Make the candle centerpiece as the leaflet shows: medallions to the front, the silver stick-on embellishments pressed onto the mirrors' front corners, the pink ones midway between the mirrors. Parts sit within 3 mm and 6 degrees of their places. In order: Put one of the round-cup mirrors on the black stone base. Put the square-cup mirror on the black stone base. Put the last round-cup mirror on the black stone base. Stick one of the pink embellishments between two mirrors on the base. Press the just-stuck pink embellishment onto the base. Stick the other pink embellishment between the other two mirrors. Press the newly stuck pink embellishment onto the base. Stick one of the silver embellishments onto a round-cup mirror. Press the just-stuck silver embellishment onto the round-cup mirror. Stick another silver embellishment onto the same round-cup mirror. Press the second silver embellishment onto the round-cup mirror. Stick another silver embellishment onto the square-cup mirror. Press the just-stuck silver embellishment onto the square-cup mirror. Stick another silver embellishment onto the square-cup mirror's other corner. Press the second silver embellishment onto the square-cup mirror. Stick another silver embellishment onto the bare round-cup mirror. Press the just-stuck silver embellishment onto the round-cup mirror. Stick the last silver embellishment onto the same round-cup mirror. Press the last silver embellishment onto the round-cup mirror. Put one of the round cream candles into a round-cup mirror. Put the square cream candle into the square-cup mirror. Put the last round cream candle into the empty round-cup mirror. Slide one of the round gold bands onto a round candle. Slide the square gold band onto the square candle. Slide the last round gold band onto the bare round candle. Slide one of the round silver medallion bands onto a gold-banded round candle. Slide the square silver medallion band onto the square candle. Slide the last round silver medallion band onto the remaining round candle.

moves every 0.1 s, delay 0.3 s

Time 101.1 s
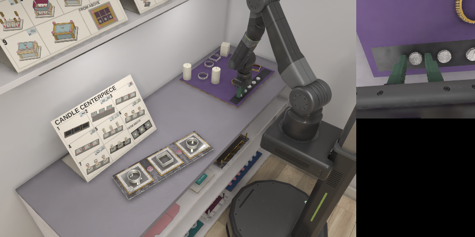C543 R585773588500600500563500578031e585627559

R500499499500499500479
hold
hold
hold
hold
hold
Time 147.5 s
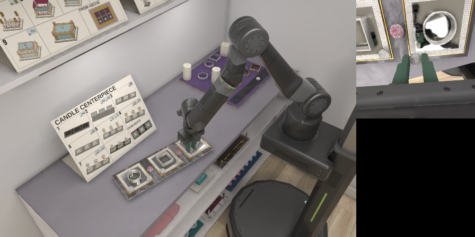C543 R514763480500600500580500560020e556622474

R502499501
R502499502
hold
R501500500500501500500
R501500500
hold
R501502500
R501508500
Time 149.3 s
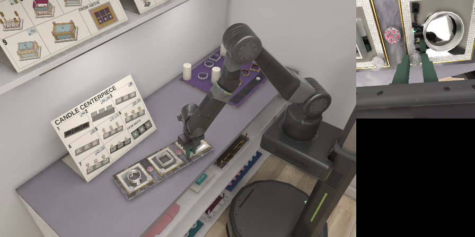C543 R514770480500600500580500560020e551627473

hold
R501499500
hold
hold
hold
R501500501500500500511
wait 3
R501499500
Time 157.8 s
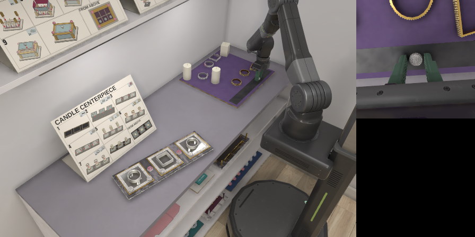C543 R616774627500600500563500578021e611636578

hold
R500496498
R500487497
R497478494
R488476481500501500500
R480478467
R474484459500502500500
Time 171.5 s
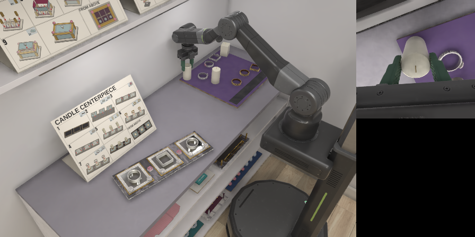C543 R512758630500600500580500559047e559657562

R492490452
R492493448
R492495447
R492496447
R492496447
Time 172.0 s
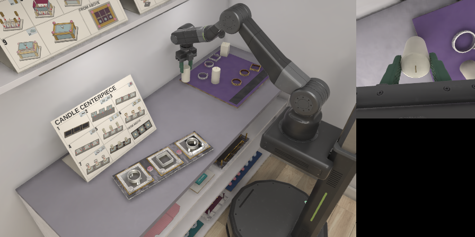C543 R509751611499600500580500559047e559642550

R492496447
R492496447
R492496447
R491496448
R490496448
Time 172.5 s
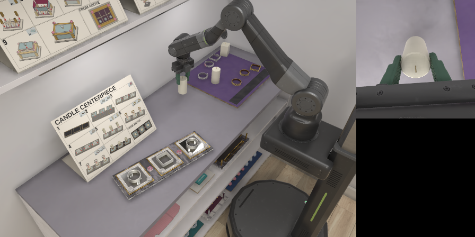C543 R505750581500600500580500559047e557631534

R489497448
R488496449
R487496449
R486496449
R486496450
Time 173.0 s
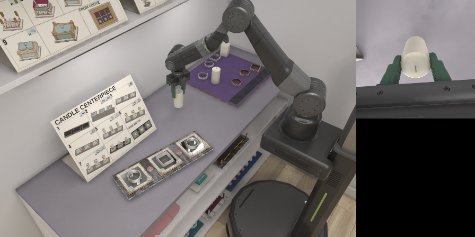C543 R499749555500600500580500559047e555626520

R485496450
R484496450
R482497451
R481497452
R481496452
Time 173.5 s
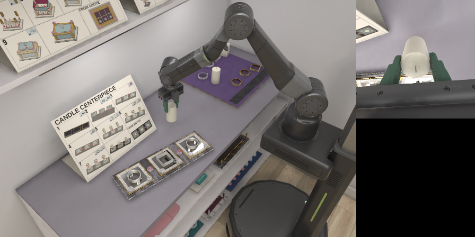C543 R490747524500600500580500559047e553624501

R480495452
R479496452
R478497453
R477496453
R477496453
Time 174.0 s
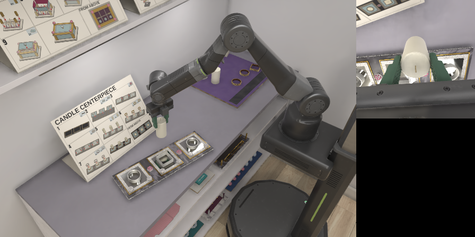C543 R478746497500600500580500559047e549627486

R478496453
R478496453
R477496453
R477498455
R479500457
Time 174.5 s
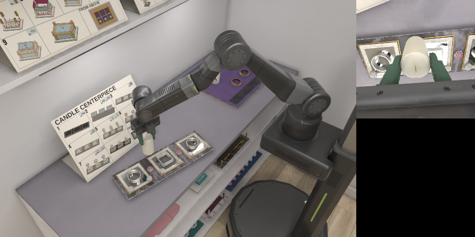C543 R465744470500600500580500559047e544636472

R483502465
R490507477
R496507489
R499503496
hold
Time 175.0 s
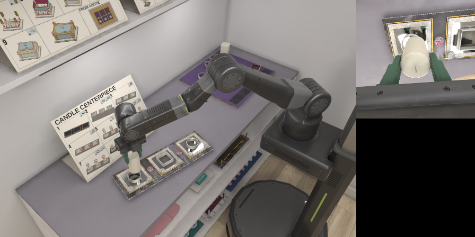C543 R455746450500600500580500559047e539650461

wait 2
R502498501
R502499501
R502505501500499500500
R503512501
R502515500
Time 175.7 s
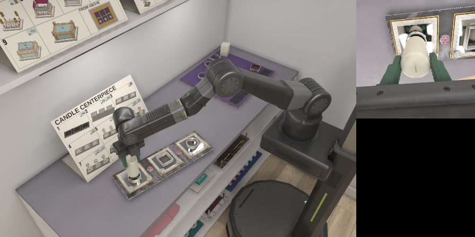C543 R454747449500600500580500559047e539651461

R501513500500500500500
R502510501
R502506501
hold
hold
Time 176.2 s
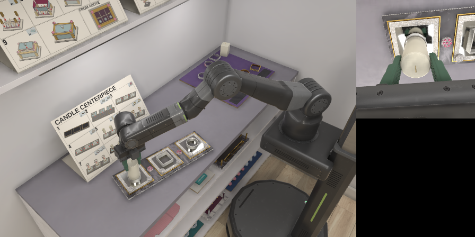C543 R454753449500600500580500560047e537654460

hold
hold
R502500500500500500519
hold
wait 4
R501496500
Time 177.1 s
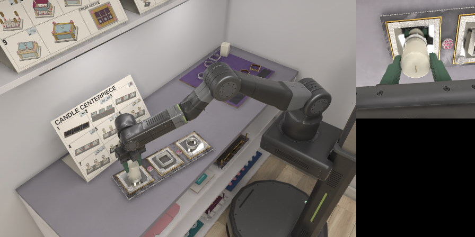C543 R455755449500600500580500560051e537655460

R501487500
R501476501
R504464506
R507456513500499500500
R513461526500498500500
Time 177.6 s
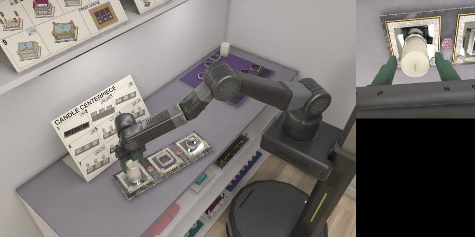C543 R455753449500600500580500560066e538654460

R518473538500497500500
R521484546500497500500
R523493549501497499500
R524499549501497499500
R523501549500497500500
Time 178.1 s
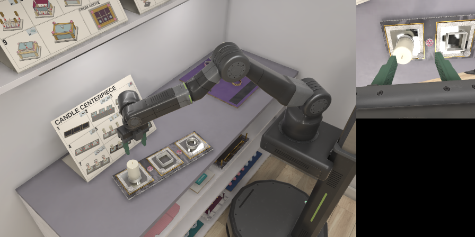C543 R459735460500600500578500562066e544638468

R523501550500497500500
R523502550500497500500
R523502549500496500500
R524502549501496500500
R523502549501497500500
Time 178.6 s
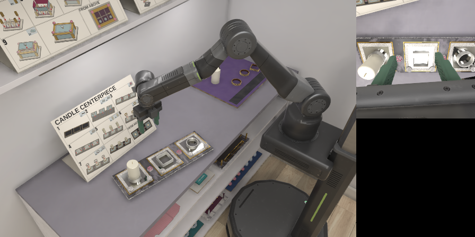C543 R471734488500600500574500567066e550627482

R523502550500497500500
R523502550500496500500
R523502549501496500500
R523502549501496500500
R524502549500496500500
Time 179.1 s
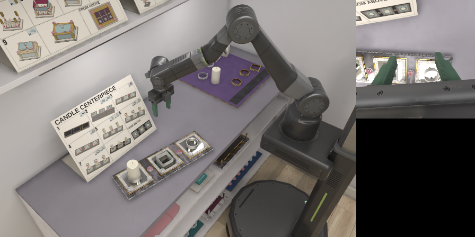C543 R485736518500600499569501572066e556620499

R523502550500496500500
R523502550501497500500
R523503549501497499500
R523503549500496500500
R523502549500496500500
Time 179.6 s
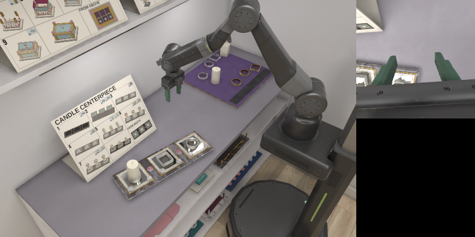C543 R497738546500600500563500578066e560619513

R524502549501496500500
R523502549501496500500
R523502549500496500500
R523503549500496500500
R523503550501497500500
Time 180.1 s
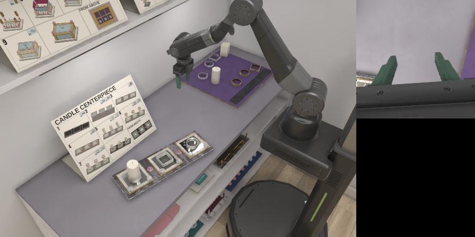C543 R508739571500600500558500582066e563621526

R523503549501497500500
R523502548500496500500
R522502549500496500500
R522502549501497500500
R523503548501497500500
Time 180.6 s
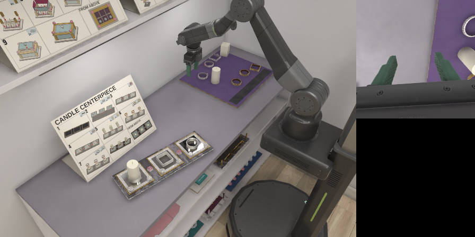C543 R521741601500600500551500586066e568628545

R523502548501497500500
R522502549501497500500
R522503549500497500500
R522503548500497500500
R522503548501497500500
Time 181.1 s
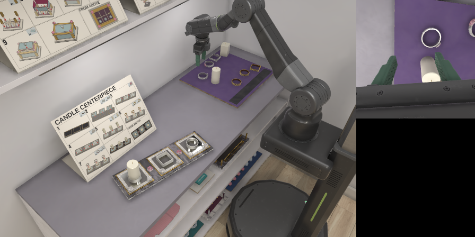C543 R533743629500600500545500589066e573638561

R522505546501497500500
R520508542501497500500
R514510531
R509509519
R504505508
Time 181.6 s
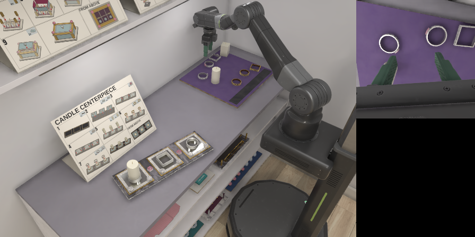C543 R544745654500600500540500592066e577652574

R501501501500499500500
hold
hold
B500499500
B500492500
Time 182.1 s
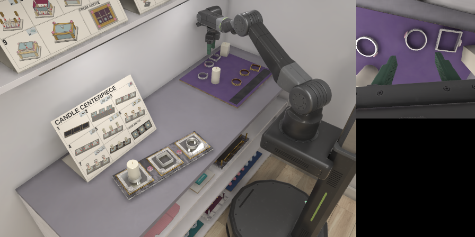C543 R548749664500600500538500592066e579664581

B500478500
B500463500
B499452499
B499446499
B500445499
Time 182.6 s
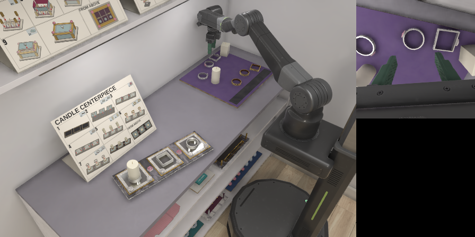C543 R550749667500600500538500593066e582664584

R500499499 B500449500
B499458500
B499471499
B500486499
hold
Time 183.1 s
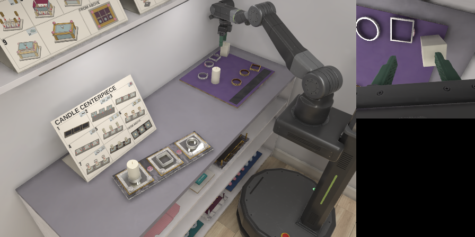C543 R571750692500600500538500592066e603664609

hold
hold
hold
hold
hold
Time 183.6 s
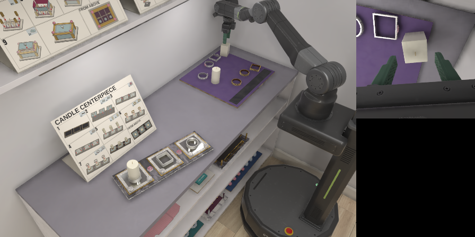C543 R574749695500600500538500592066e605663612

hold
R499508498500499500500
R498517498
R498522498
R499521498
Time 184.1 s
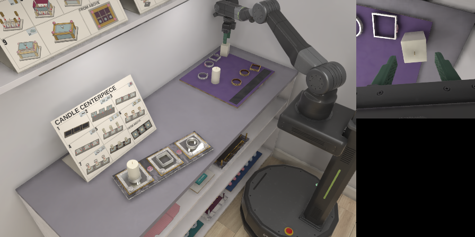C543 R575750696500600500538500592066e605664612

R500517498
R500510499501500500500
R500504499
hold
hold
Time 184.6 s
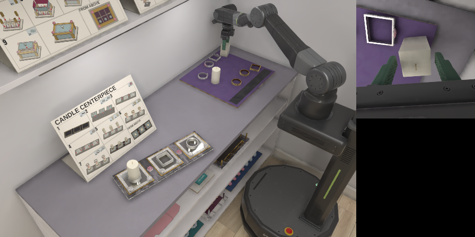C543 R574761695500600500538500593066e604670613

R500499498500500500472
hold
hold
hold
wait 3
R501498499
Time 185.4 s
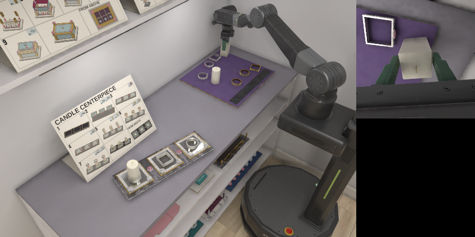C543 R574762695500600500538500593047e604670613

R501496499
R500487499
R498476496
R492467487
R485464478500501500500
R477471468500503500500
R472482460500503500500
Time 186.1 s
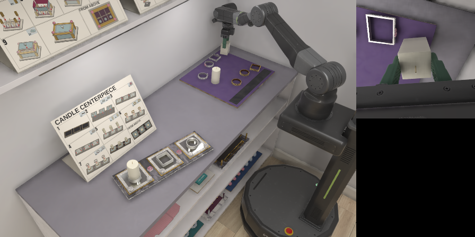C543 R573755694500600500538500593047e604663611

R470490457500503500500
R469494456500503500500
R469497456500503500500
R469499456500503500500
R469499456500503500500
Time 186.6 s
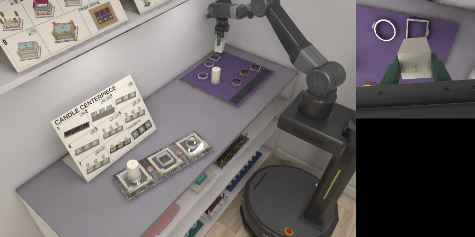C543 R559744675500600501542500591047e597646597

R469499456500503500500
R470499456499503500500
R470499456499503500500
R470499456500504501500
R470500456500504501500
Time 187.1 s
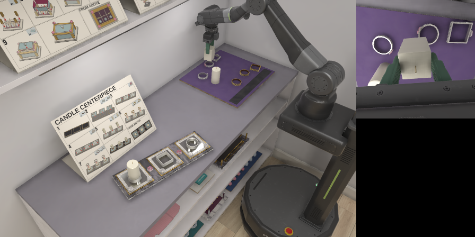C543 R544744653500600501547499588047e590640586

R471499456500503500500
R472499455500503500500
R473499454500504500500
R475499453499504500500
R476499453499504500500
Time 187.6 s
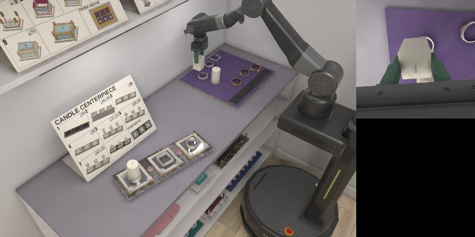C543 R525745626500600501553499585047e581636569

R477500453500504501500
R479500452500503501500
R480499451500503500500
R481498451500504500500
R483499450500504500500
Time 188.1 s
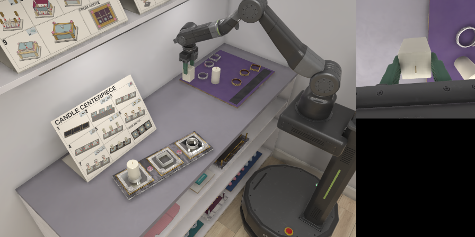C543 R511745600500600500560500580047e575635555

R485499450499503500500
R486499449499503500500
R487499449500504501500
R489499449500504501500
R490499449500504500500
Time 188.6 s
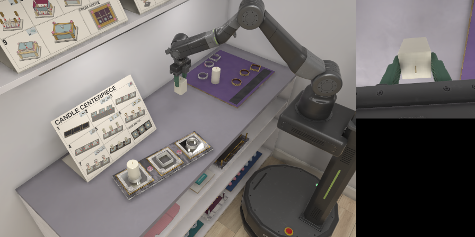C543 R502745574501600500564499576047e572634542

R491499448499503500500
R492500448499503500500
R494499448500504500500
R494499448500504500500
R494499448500503501500
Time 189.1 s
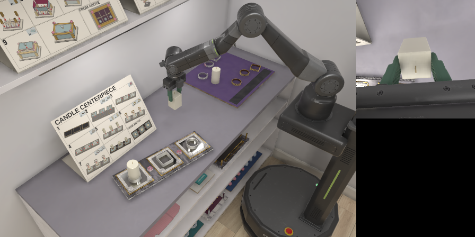C543 R495746546500600500570499572047e570634526

R493499448499503501500
R493499448499503500500
R494499448500503500500
R495499447500503500500
R494499447500503500500
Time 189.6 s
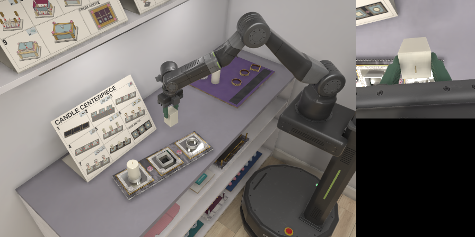C543 R491746516500600500575500567047e569636511

R494501449500503500500
R494501451499502501500
R495503455499502501500
R497506468
R499509481500501500500
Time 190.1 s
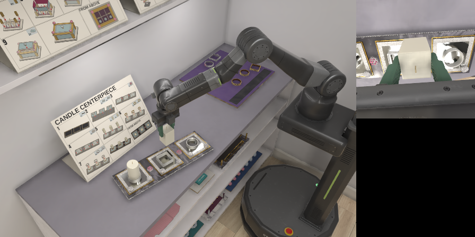C543 R487747484501600501579499562047e568645492

R500506493
hold
hold
hold
hold
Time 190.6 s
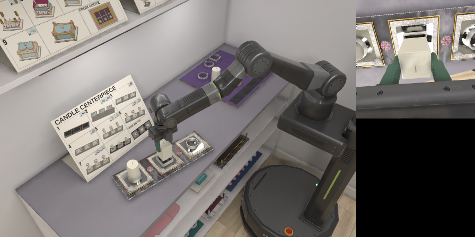C543 R485750471500600501580499560047e567650487

hold
hold
R502498501
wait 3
R502505500
R502512500
R502515500
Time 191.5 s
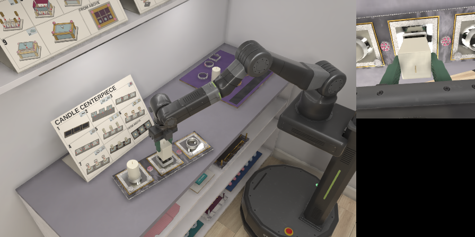C543 R485750472500600500580499560047e567650487

R501514500
R502511500
R502506500
R502502500
hold
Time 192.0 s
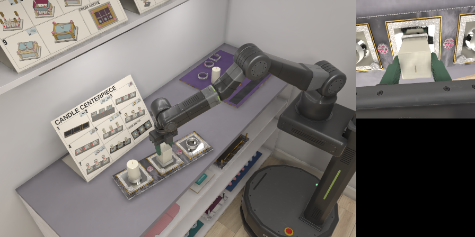C543 R486758472500600500580500560047e565654486

hold
R501499501500500500519
hold
hold
hold
hold
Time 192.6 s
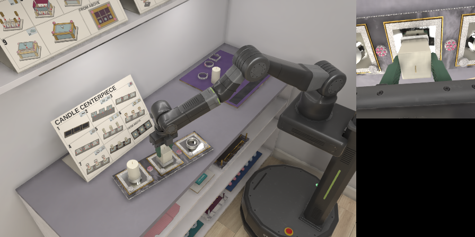C543 R486759472500600500580500560049e565654486

hold
R502494500
R502483500
R502470501
R503458503
R506454511
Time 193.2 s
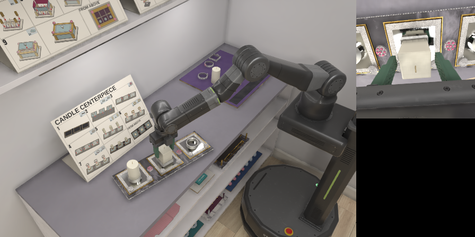C543 R486757472500600500580500560066e566652487

R511456522
R516465533
R520477542
R523489546
R524496548
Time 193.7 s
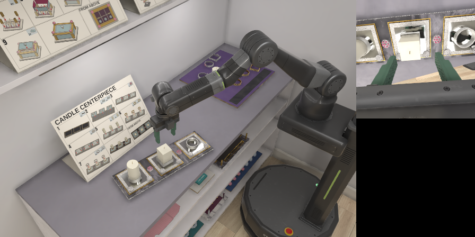C543 R489735479500600500580500560066e573636494

R523500548
R523503548
R524504548
R524503548
R523503548
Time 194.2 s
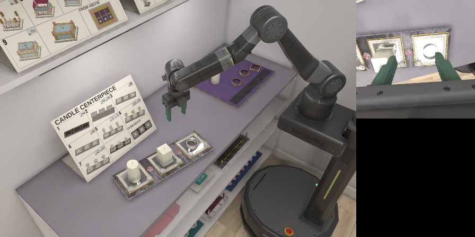C543 R501732505500600500580500560066e580623507

R523503548
R524503548
R524503548
R523503548
R524503548
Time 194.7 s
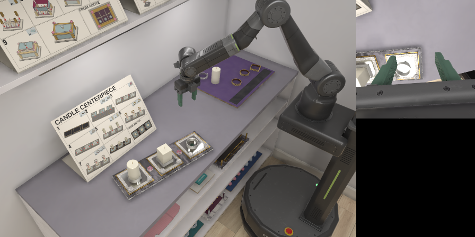C543 R513734532500600500580500560066e585617521

R524504548
R523503548
R523503548
R524503547
R524503547
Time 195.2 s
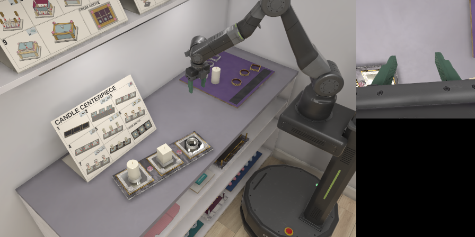C543 R525737559500600500580500560066e589615535

R523503548
R523504548
R523503548
R523503548
R523504548
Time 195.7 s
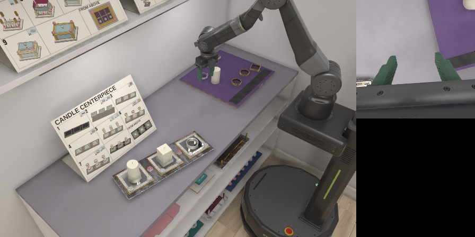C543 R537739586500600500580500560066e592615549

R523506546
R522506544
R518508535
R511511522
R506510511
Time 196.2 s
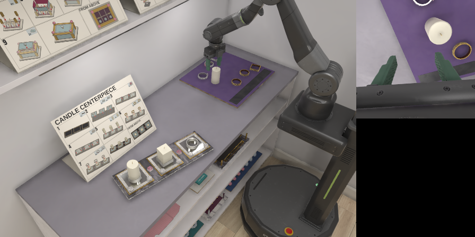C543 R549742612500600500580500560066e596619565

hold
hold
hold
hold
hold
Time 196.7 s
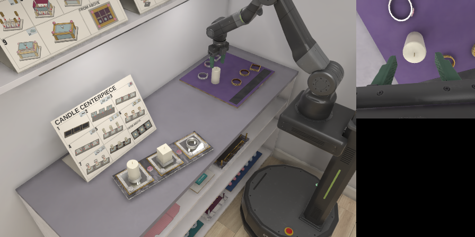C543 R554746621500600500580500560066e595622570

hold
R500499499
hold
R500500499
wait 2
R501508499
R501518499
R501523499
